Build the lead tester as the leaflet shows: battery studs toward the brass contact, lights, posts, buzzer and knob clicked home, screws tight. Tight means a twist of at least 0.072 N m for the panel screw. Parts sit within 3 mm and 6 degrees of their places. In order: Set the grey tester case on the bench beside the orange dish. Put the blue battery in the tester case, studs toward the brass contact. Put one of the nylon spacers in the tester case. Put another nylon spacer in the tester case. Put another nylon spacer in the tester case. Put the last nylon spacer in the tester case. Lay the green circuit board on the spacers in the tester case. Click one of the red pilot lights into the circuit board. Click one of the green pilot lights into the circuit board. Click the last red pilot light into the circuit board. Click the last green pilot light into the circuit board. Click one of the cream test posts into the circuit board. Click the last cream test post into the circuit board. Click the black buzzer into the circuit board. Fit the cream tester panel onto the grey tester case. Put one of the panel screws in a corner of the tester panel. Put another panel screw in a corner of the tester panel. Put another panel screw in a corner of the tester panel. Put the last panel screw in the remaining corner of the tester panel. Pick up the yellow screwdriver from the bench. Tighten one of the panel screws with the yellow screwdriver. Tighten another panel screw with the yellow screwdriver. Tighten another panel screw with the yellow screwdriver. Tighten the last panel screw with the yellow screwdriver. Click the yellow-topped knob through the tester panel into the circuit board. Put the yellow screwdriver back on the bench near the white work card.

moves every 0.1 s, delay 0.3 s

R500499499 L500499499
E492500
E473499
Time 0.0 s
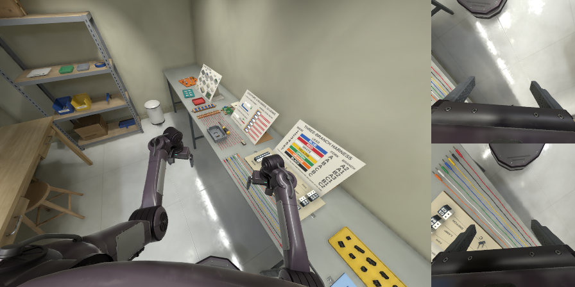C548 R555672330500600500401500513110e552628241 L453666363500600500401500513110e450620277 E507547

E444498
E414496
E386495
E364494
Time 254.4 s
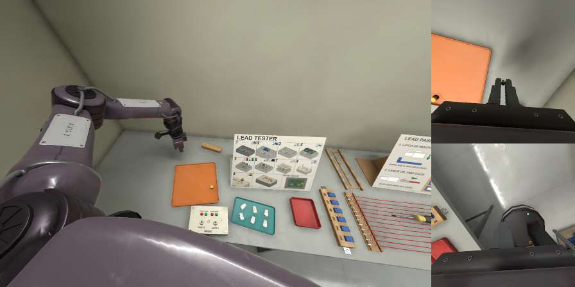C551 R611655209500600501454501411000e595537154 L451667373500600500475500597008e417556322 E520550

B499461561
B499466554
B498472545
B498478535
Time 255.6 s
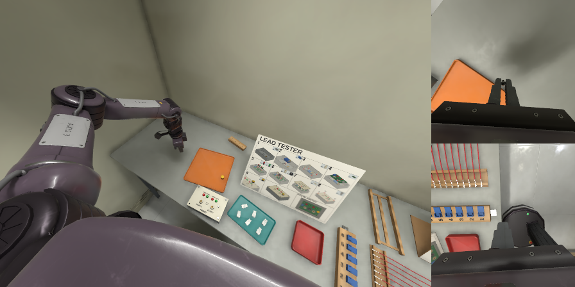C551 R611655209500600501454501411000e595536154 L451667373500600500475500597008e416556321 E520550

L502499489
L504500481500499500500
L506501472
L509501461500499500500
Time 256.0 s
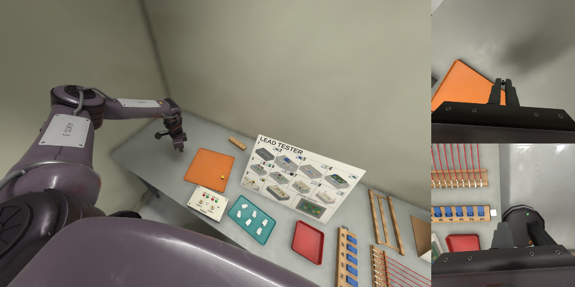C551 R611655209500600501454501411000e595536154 L451667372500600500475500597008e416556321 E520550

L511501454500498500500
L512501451
L512501450499499499500e489498493
L512501450499498499500
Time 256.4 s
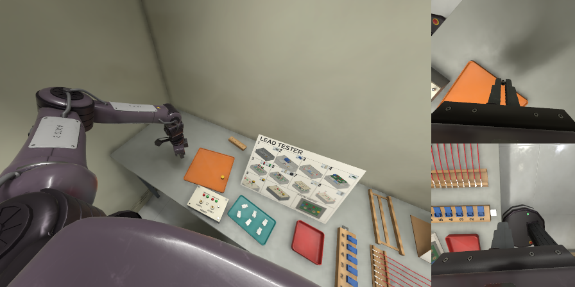C551 R611655209500600501454501411000e595536154 L454668360499600500474499597008e410556318 E520550

L512501451500498500500
L512501450500498500500
L513501450
L512501451499499500500
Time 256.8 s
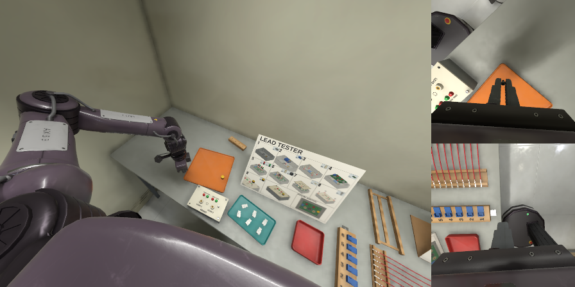C551 R611655209500600501454501411000e595536154 L460668339500600500471500596008e404556314 E520550

L511502453499498500500e508506505
L510503460
L507505470
L504507482
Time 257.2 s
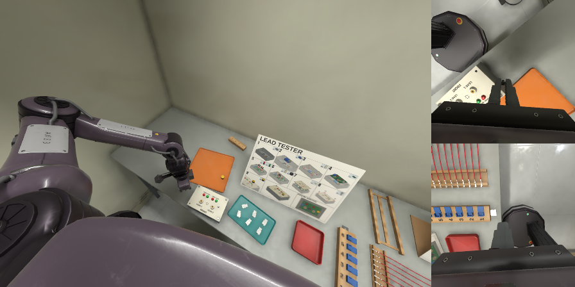C551 R611655209500600501454501411000e595537154 L465669317500600500469500595008e403559314 E520550

L501508492
L499506498
hold
hold
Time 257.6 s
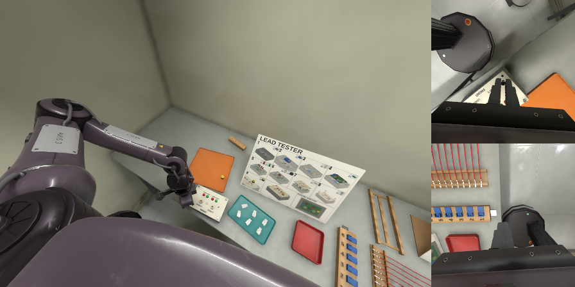C551 R611655209500600501454501411000e595536154 L469671303500600500468500595008e407562316 E520550

hold
L499500500501500500500
L498503500
L498505500e498505498
L499505500e499506498
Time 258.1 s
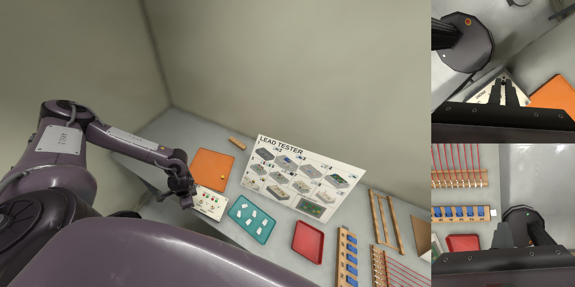C551 R611655209500600501454501411000e595536154 L469673303500600500468500595008e407563316 E520550

L499505499e498506498
L499506499e499505499
L499505500
L499505499
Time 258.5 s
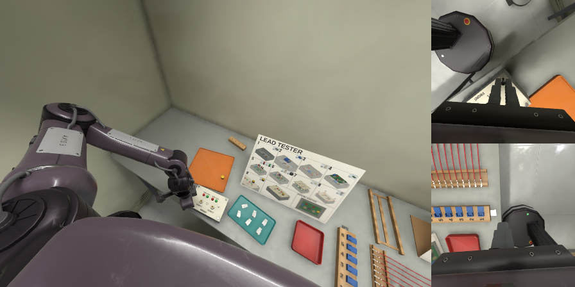C551 R611655209500600501454501411000e595537154 L469675303500600500468500595008e407565316 E520550

L499505499
L500504500
L499500499
hold
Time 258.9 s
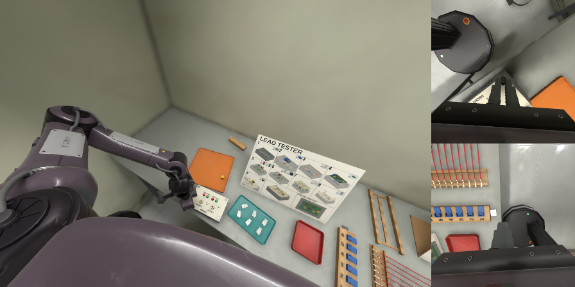C551 R611655209500600501454501411000e595537154 L469677303500600500468500595008e407566315 E520550

L499500500
hold
hold
hold
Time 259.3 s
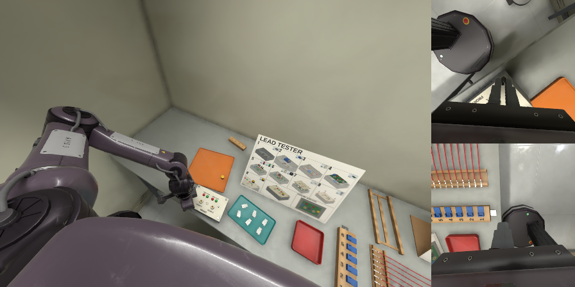C551 R611655209500600501454501411000e595537154 L469678303500600500468499595008e407567315 E520550

L500500500
hold
hold
hold
L499500500
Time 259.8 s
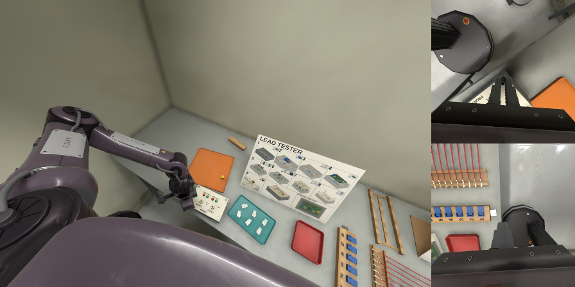C551 R611655209500600501454501411000e595537154 L469678303500600500468500595008e407567316 E520550

hold
L498500499
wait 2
L498500498
L499500498
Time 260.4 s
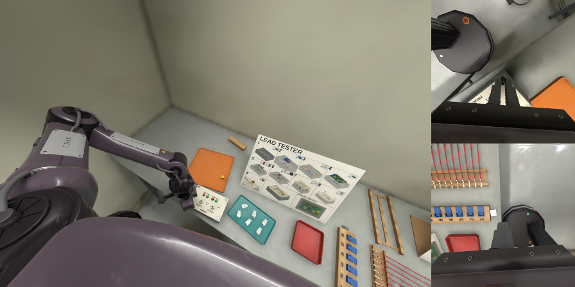C551 R611655209500600501454501411000e595537154 L469678303500600500468500595008e407567315 E520550

hold
L500500498
hold
L500500499
hold
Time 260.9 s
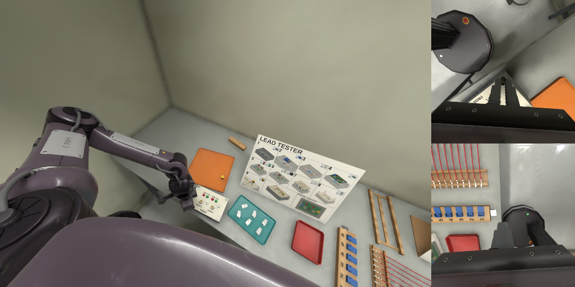C551 R611655209500600501454501411000e595537154 L469678303500600500468499595008e407567315 E520550

L499501499
L499501500
hold
hold
hold
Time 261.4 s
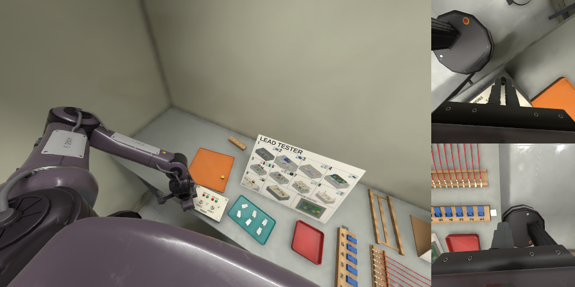C551 R611655209500600501454501411000e595537154 L469678303500600500468500595008e408567315 E520550

hold
hold
L499500501
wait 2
L499500501501499500514
L499500501501499500508
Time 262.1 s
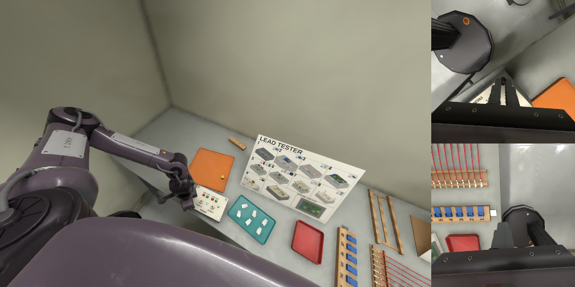C551 R611655209500600501454501411000e595537155 L469678303500600500468500595008e408567316 E520550

hold
hold
hold
hold
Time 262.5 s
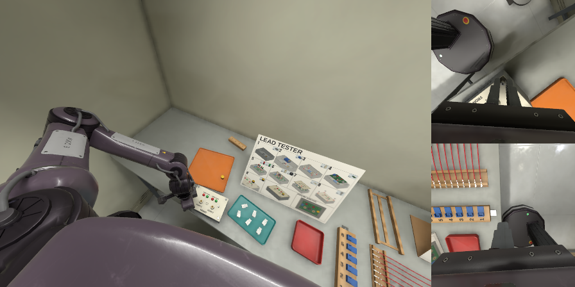C551 R611655209500600501454501411000e595537155 L469679304500600501467499594019e408567316 E520550

hold
hold
hold
hold
L499496499
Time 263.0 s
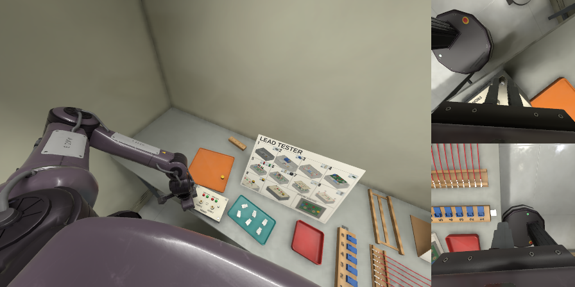C551 R611655209500600501454501411000e595537154 L469679303500600501467499594016e408567316 E520550

L499491499
L500485499
L499482500500500499528
L499485500
L499490499
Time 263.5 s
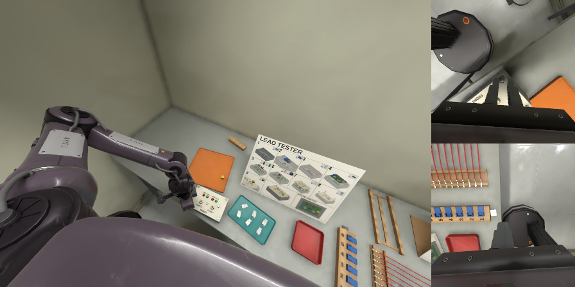C551 R611655209500600501454501411000e595537154 L469676303500600501467499594016e407566315 E520550

L499495500
L499498500
hold
hold
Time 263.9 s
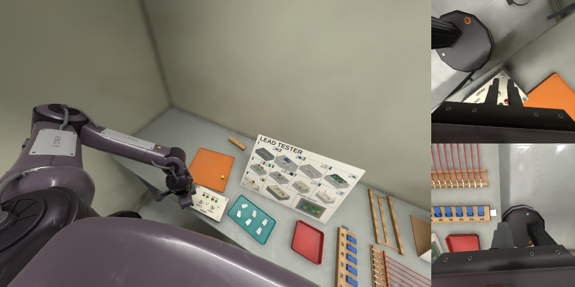C551 R611655209500600501454501411000e595537154 L469670303501600501467499594018e404564314 E520550

hold
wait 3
L500500498
hold
hold
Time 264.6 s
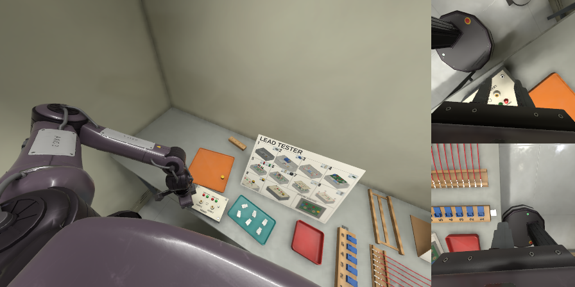C551 R611655209500600501454501411000e595537154 L469670303501600501467500594044e404563314 E520550

hold
B499497498
B495490491
B489479480
B483468470
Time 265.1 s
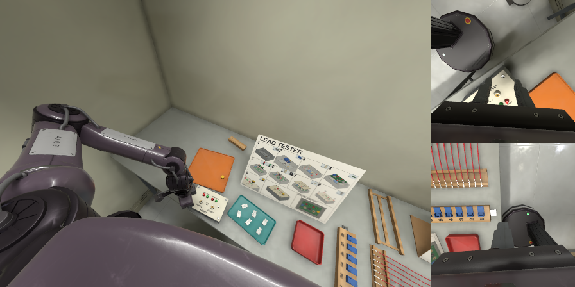C551 R611655209500600501454501411000e595537154 L469670303501600501467500594044e404564314 E520550

B479459463
B475452457
B472448452
B470446449
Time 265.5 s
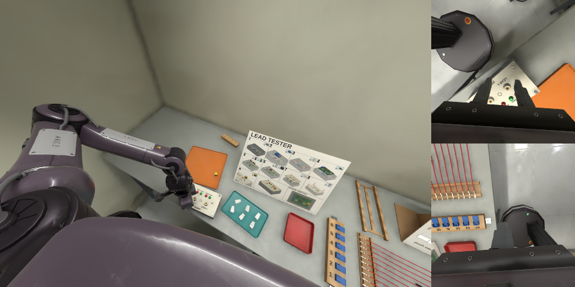C552 R612654208500600500454501411000e597536152 L470670302501600500467500594044e406563312 E520550

B470446449
B472447451
B474451454
B477458460
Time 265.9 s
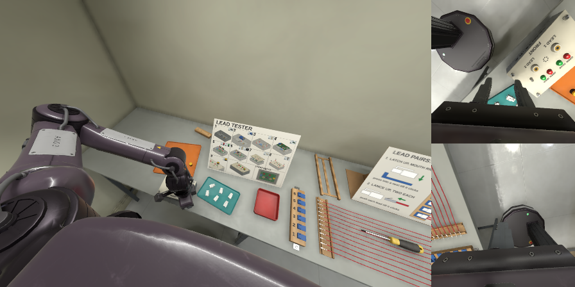C551 R611655209500600501454501411000e594536154 L468670303500600501467500594044e404564314 E520550

B482466468
B488475477
B493486487
B499495494
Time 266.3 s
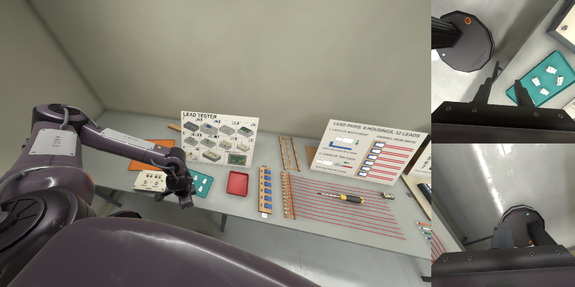C551 R611655210500600501454501411000e594537153 L468670304500600501467499594044e405564314 E520550

B508495493
B518489485
B527482476
B535476467
